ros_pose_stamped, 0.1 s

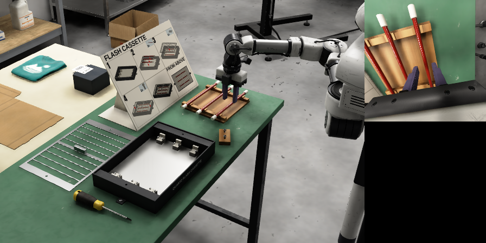R 716 -123 56, 0 -1 -100, -100 1 0, 33. Base. Camera -103 1334 1020, 49 -68 -54, -81 -58 0
pose: {position: {x: 0.7156, y: -0.1232, z: 0.0560}, orientation: {x: 0.705, y: -0.709, z: 0.003, w: 0.002}}
gripper: {position: 0.0333}
base: {forward: 0.0000, left: 0.0000, turn_left: 0.000}

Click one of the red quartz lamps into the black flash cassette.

pose: {position: {x: 0.7148, y: -0.1238, z: 0.0530}, orientation: {x: 0.705, y: -0.709, z: 0.003, w: 0.001}}
